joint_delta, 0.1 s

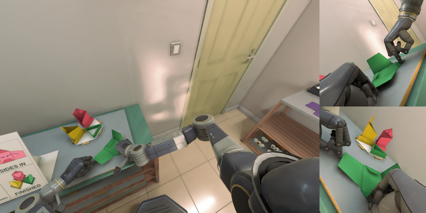R joints 10 59 -111 89 4 -47 84, 428 134 26, 15 20 -97, 78 58 24, 0, tips 21 44 81, 17 51 125, 6 44 74, -10 40 66, -22 39 59. L joints 61 3 -8 80 77 -93 -93, 408 285 24, 44 -47 -76, -62 45 -64, 0, tips 21 -44 80, 17 -48 125, 6 -43 75, -10 -40 66, -22 -39 59. Torso joints 589. Base. Camera 110 -19 675, 70 -17 -70, -23 -97 0

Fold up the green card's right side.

R496497498488501504500500t500500500i497511502m500500500r500500501l500500500 L488500492521501514525500t500500500i500500500m500500500r500500500l500500500 B500500500
